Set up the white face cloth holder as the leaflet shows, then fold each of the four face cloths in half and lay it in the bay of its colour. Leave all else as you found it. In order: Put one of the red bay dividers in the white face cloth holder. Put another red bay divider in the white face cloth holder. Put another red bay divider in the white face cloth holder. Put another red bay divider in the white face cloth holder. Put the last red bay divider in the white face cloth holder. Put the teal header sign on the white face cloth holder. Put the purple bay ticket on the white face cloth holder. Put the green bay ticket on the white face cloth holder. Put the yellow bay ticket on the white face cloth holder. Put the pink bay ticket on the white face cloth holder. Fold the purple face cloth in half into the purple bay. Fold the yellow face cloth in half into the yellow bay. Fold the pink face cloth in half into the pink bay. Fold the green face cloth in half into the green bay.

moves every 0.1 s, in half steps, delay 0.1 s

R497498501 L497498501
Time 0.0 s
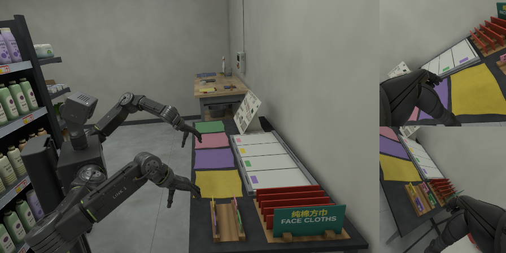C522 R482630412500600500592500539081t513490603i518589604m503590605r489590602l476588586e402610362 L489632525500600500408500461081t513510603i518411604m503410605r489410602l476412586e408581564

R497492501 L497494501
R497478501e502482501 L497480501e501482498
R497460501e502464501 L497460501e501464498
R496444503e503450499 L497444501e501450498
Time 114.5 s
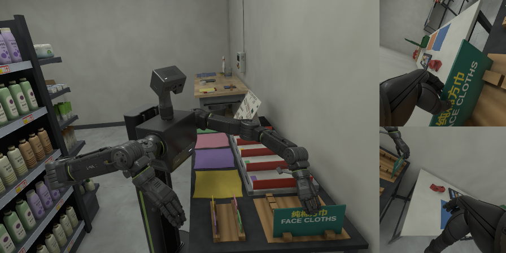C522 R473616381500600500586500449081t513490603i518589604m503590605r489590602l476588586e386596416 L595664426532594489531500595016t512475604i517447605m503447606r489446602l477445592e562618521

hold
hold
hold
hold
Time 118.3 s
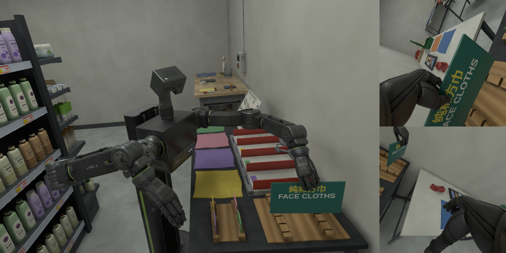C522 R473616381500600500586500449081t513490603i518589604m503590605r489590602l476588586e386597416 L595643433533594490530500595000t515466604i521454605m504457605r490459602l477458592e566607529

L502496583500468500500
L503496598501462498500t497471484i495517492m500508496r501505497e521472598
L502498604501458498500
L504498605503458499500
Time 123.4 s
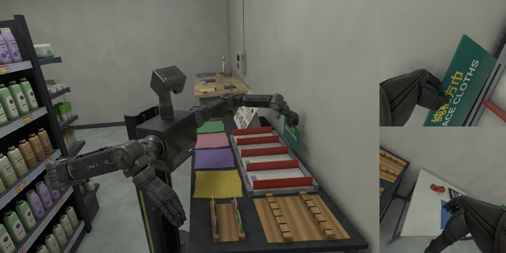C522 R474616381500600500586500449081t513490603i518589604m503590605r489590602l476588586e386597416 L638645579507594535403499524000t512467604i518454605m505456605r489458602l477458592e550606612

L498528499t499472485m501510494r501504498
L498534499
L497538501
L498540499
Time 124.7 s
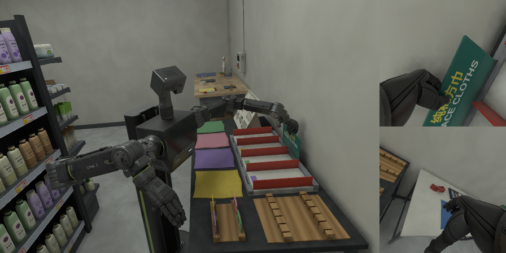C522 R474616381500600500586500449081t513490603i518589604m503590605r489590602l476588586e386597416 L638656579507593535402499521000t512467604i518454605m503456605r490459602l477458592e551609611

L498498504496502503500
hold
L497498501
hold
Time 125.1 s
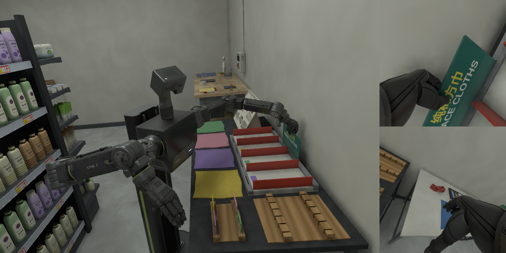C522 R474616381500600500586500449081t513490603i518589604m503590605r489590602l476588586e386597416 L638657579506594534402498522000t512467604i518454605m503456605r490459602l477458592e550609611

hold
L497500501
L497504501
L497508501497500501500
L497512501
L497512501
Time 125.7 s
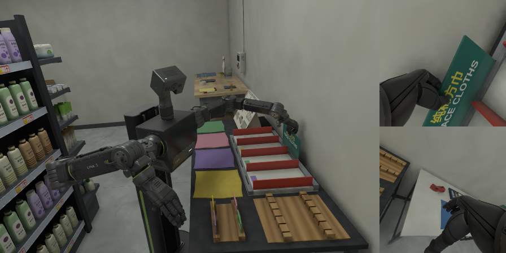C522 R474616381500600500586500449081t513490603i518589604m503590605r489590602l476588586e386597416 L638657579506594533403498522000t512467604i518454605m503456605r490459602l477458592e550609611

L497510501
hold
hold
L498500499t500472485r500503499
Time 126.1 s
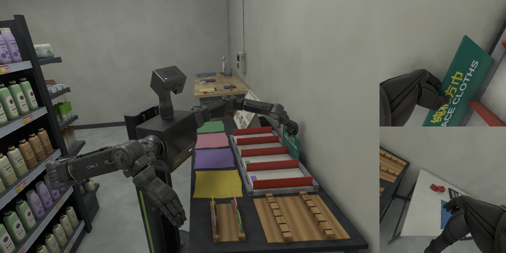C522 R474616381500600500586500449081t513490603i518589604m503590605r489590602l476588586e386597416 L638659579505594532403498522000t512467604i518454605m503456605r490459602l477458592e550609611

hold
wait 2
L497502501500502500500
L497506501r501504498
L497508501
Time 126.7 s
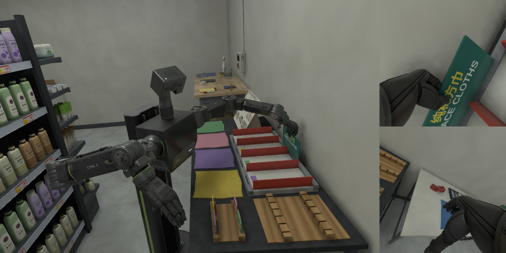C522 R474616381500600500586500449081t513490603i518589604m503590605r489590602l476588586e386597416 L638660579506594532403498522000t512467604i518454605m503456605r489458602l477458592e550609611

L499510502
L499510502
L497512501
L497512501
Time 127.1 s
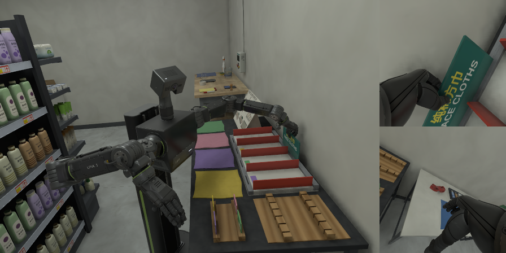C522 R474616381500600500586500449081t513490603i518589604m503590605r489590602l476588586e386597416 L638661579506594532403498523000t513467604i518454605m503456605r489459602l477458592e551610611

L498512499
L498510499
L498510499
L497510501
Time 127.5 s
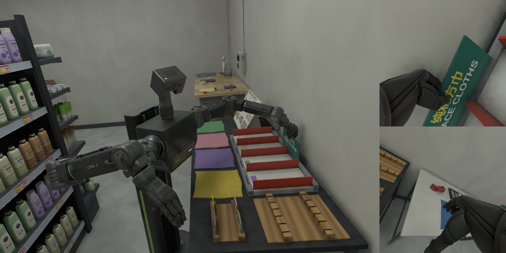C522 R474616381500600500586500449081t513490603i518589604m503590605r489590602l476588586e386597416 L638664579506594532403498523000t513467604i518454605m503456605r489459602l477458592e551610611

L497510501
hold
hold
hold
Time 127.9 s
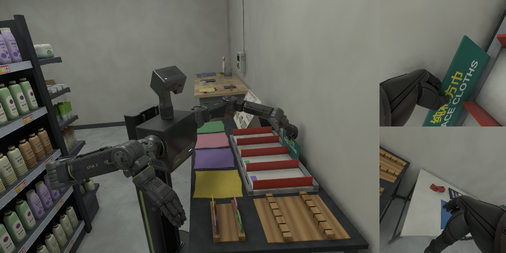C522 R474616381500600500586500449081t513490603i518589604m503590605r489590602l476588586e386597416 L638665579506594532403498523000t513467604i518454605m503456605r489459602l477458592e551610611

L499502502t499485494i499509497m501505498r500502499
Lt501500500i500501500m500501500r500500501
Lt500501500i500499500m500499500r500499500l500499500
Lt500501500i501498500m499498500r500498500l500498500
Lt499501500i500498500m500497500r500497499l500497500
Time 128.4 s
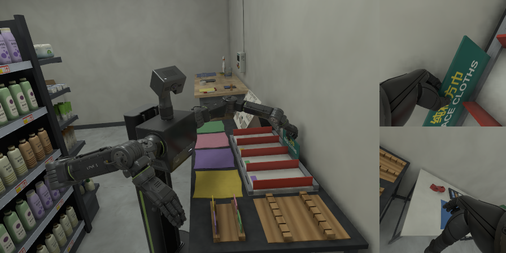C522 R473616381500600500586500449081t513490603i518589604m503590605r489590602l476588586e386597415 L638665579506594532403498523003t513469605i517453605m503455605r489458602l477458592e551610611

Lt500502500i500497500m500497500r500497500l500496500
Lt500506500i500494500m500493500r501494499l500489500
Lt500505500r500493500l500492500
Li500498500r500492500l500495499
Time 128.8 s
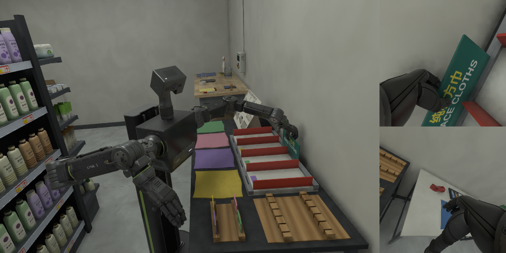C522 R474616381500600500586500449081t513490603i518589604m503590605r489590602l476588586e386597415 L638666579506594532403498523011t513472605i518448605m503450605r490453601l477450592e551610611

Lt500501500l500496500
Ll500497500
hold
hold
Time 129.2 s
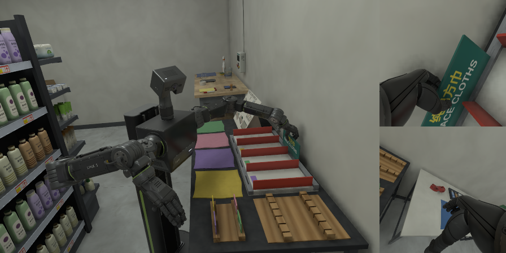C522 R474616381500600500586500449081t513490603i518589604m503590605r489590602l476588586e386597416 L638666579506594532403498523015t513475605i518447605m503447605r489447602l477445592e551610611

hold
L497482501
L497464501
L497446501
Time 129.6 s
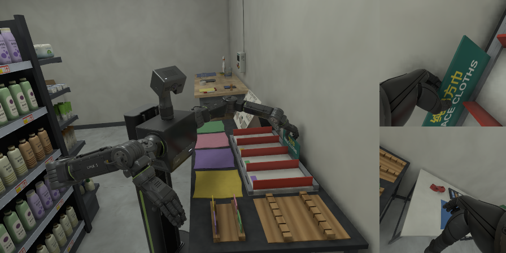C522 R474616381500600500586500449081t513490603i518589604m503590605r489590602l476588586e386597416 L638665579506594532403498523015t513475605i518447605m503447605r489447602l477445592e551610611

L494440499
L481446494
L465458490
L441470483
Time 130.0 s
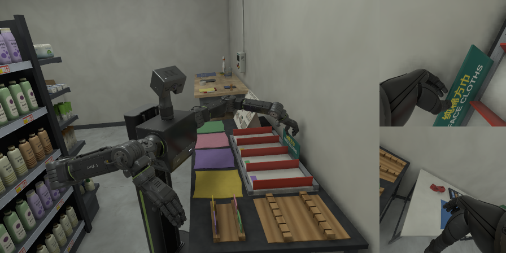C522 R474616381500600500586500449081t513490603i518589604m503590605r489590602l476588586e386597416 L636656578506594532403498523015t513475605i518447605m503447605r489447602l477445592e550609612

L422478475
L419486473
L427492476
L450496484
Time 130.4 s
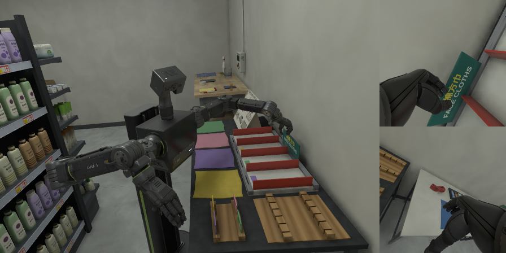C522 R473616381500600500586500449081t513490603i518589604m503590605r489590602l476588586e386597416 L625653574506594532403499523015t513475605i518447605m503447605r489447602l477445592e545610617

hold
L488500498
hold
hold
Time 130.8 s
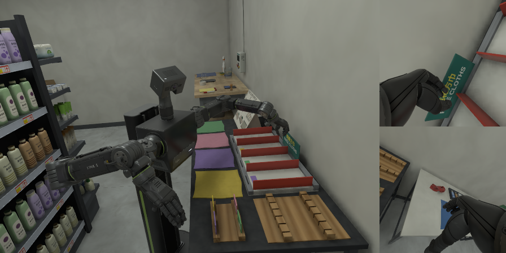C522 R474616381500600500586500449081t513490603i518589604m503590605r489590602l476588586e386597415 L621652573506594532403498523015t513475605i518447605m503447605r489447602l477445592e543610618

hold
B497499500
B486495499
B472489499
B460483499
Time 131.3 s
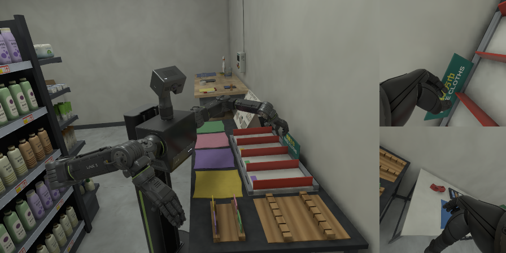C522 R472617382499600500586501449081t513490603i518589604m503590605r489590602l476588586e384597416 L620653573505594532403498523015t513475605i518447605m503447605r489447602l477445592e540610619

B452480498
B448479497
B449480498
B455482499
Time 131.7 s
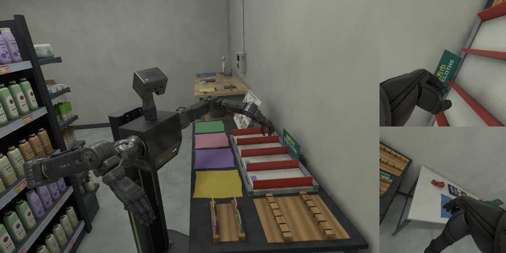C522 R448616385500600500586500448081t513490603i518589604m503590605r489590602l476588586e362596420 L597652576506594532403498524015t513475605i518447605m503447605r489447602l477445592e520610622

B465486499
B479491499
hold
hold
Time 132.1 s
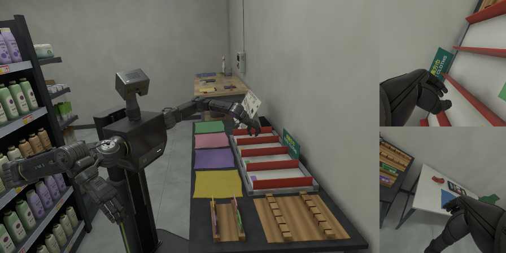C522 R431616388500600500585500448081t513490603i518589604m503590605r489590602l476588586e345597422 L580652578507594532403499524015t513475605i518447605m503447605r489447602l477445592e504610624

hold
hold
hold
hold
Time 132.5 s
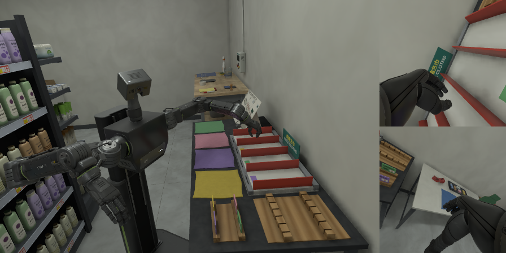C522 R433616387499600500585501448081t513490603i518589604m503590605r489590602l476588586e346597422 L582653577506594532403498524015t513475605i518447605m503447605r489447602l477445592e504610624

hold
hold
hold
hold
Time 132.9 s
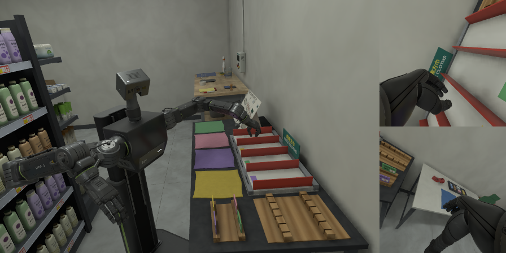C522 R432616387500600500585500448081t513490603i518589604m503590605r489590602l476588586e345597422 L581652577506594532403498524015t513475605i518447605m503447605r489447602l477445592e504610624

hold
hold
R497492501e501494498 L499492502e501494498
R500478500e501480498 L500478500e501478498
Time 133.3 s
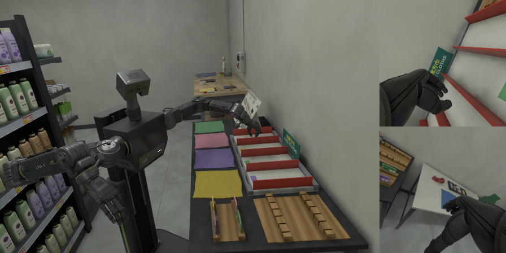C522 R432616387500600500585500448081t513490603i518589604m503590605r489590602l476588586e345597422 L581652577506594532403498524015t513475605i518447605m503447605r489447602l477445592e504610624

R499460502e501460498 L500460500e500460500
R497444501e501446498 L497442501e500446500
R497434501e501440498 L496434503e500440500
R497434501e501438498 L497434501e500438500
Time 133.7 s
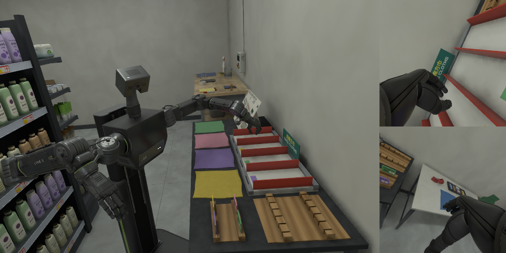C522 R432611387500600500585500448081t513490603i518589604m503590605r489590602l476588586e346592422 L582647577506594532403498524015t513475605i518447605m503447605r489447602l477445592e504605624

R499446502e499440502 L497446501e500442500
R499464502e499458502 L500464500e501458498
hold
hold
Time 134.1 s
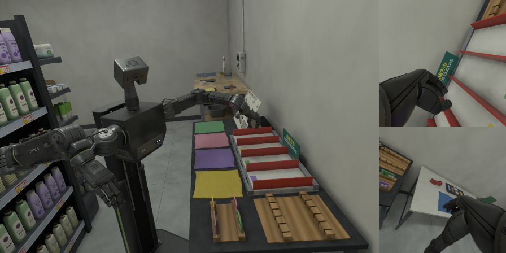C522 R432602387500600500585500448081t513490603i518589604m503590605r489590602l476588586e346583422 L581638577506594532403498524015t513475605i518447605m503447605r489447602l477445592e504596624

hold
R497498501
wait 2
L486500483
L476502461
